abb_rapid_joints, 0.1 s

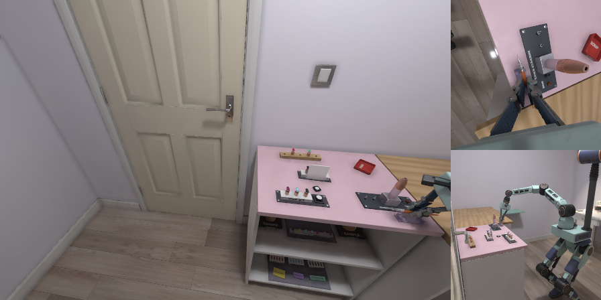R joints -85 -63 -106 80 -55 64 72, 434 -489 57, 31 -3 -95, 95 -8 31, 7. Torso joints 230. Base. Camera 8 140 584, 82 5 -57, 6 -100 0
MoveAbsJ [-84.9,-62.8,-105.6,79.8,-54.7,63.8,71.9], vmax, fine, tool0;
g_MoveTo 7.2;
Set_torso [229.9];
Set_base [0.0,0.0,0.0];

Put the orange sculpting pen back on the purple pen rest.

MoveAbsJ [-84.8,-62.9,-105.8,80.3,-55.1,63.3,72.2], vmax, fine, tool0;
g_MoveTo 0.0;
